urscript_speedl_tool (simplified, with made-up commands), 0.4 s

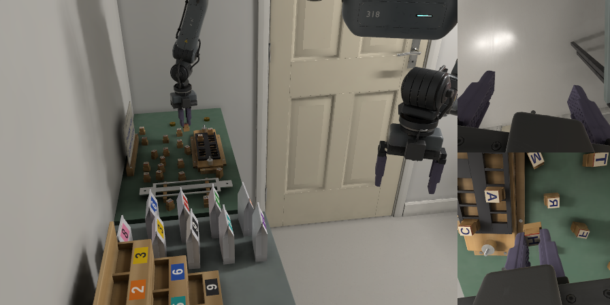R -189 680 1484, -1 100 0, -94 -1 -34, 17. L 359 482 726, 0 100 0, -95 0 30, 94. Base. Camera 773, -1 48 87, 100 2 0

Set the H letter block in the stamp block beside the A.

right: speedl(in_tool([0.068, -0.102, -0.011, 0.01, 0.00, 0.47]), a=5)
right: rq_move(231)
left: speedl(in_tool([0.000, 0.000, 0.000, 0.00, 0.00, 0.00]), a=5)
left: rq_move(0)
set_base([0.000, 0.000, 0.000])
